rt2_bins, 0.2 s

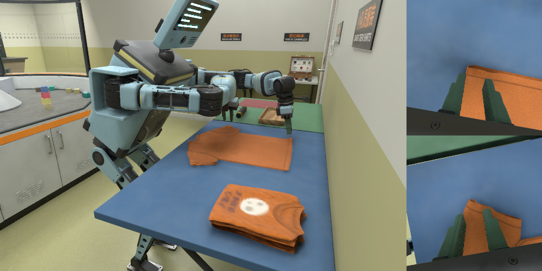R 365 223 52, 1 34 -94, 100 2 1, 26. L 675 155 52, 22 1 -98, 1 -100 -1, 26. Base. Camera 705 -1007 439, -34 87 -35, 93 36 0

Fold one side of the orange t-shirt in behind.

0 128 129 124 128 128 128 194 129 127 123 128 128 128 194 128 128 128
